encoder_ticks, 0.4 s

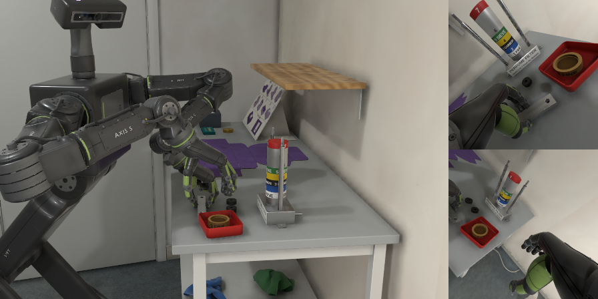R joints 72 76 -58 128 82 -68 21, 409 -249 171, 1 1 -100, 86 52 1, 71, tips 15 4 124, 21 90 126, 4 90 125, -12 90 122, -27 90 109. L joints 97 14 -122 135 46 -94 141, 338 60 16, 4 1 -100, -98 -21 -5, 19, tips 14 -26 125, 24 -60 126, 6 -60 125, -10 -40 64, -21 -39 58. Torso joints 376. Base. Camera 598 -1274 558, -14 95 -27, 99 15 0
2863,2913,1386,3500,2984,1270,2284,71,15,4,124,21,90,126,4,90,125,-12,90,122,-27,90,109,3150,2206,655,3582,2568,979,3651,19,14,-26,125,24,-60,126,6,-60,125,-10,-40,64,-21,-39,58,376,0,0,2048

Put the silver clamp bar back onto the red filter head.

2864,2914,1386,3501,2984,1270,2284,71,15,4,124,21,90,126,4,90,125,-12,91,122,-28,92,109,3168,2203,662,3590,2586,975,3654,4,17,-50,118,22,-48,122,6,-50,121,-10,-40,60,-20,-40,55,376,0,0,2048
